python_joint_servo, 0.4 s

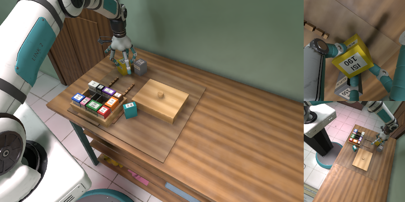R joints -32 66 58 0 56 41, 651 370 77, 0 0 -100, 99 -16 0, 58, tips 0 -36 147, 113 -37 129, 22 30 147, -22 31 146, -112 -37 129. Torso joints 752. Base. Camera 149 -304 685, 48 46 -75, 68 -73 -1
arm.servo_j([-0.559, 1.154, 1.015, 0.001, 0.972, 0.716])
arm.gripper.move(0.058)
arm.move_thumb(0.000, -0.036, 0.147)
arm.move_index(0.113, -0.037, 0.129)
arm.move_middle(0.022, 0.030, 0.147)
arm.move_ring(-0.022, 0.031, 0.146)
arm.move_little(-0.112, -0.037, 0.129)
torso.move(0.752)
base.move(0.000, 0.000, 0.000)

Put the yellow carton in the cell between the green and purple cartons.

arm.servo_j([-0.558, 1.156, 1.015, 0.001, 0.970, 0.716])
arm.gripper.move(0.040)
arm.move_thumb(0.000, -0.026, 0.144)
arm.move_index(0.108, -0.035, 0.134)
arm.move_middle(0.017, 0.023, 0.145)
arm.move_ring(-0.018, 0.024, 0.145)
arm.move_little(-0.107, -0.035, 0.134)
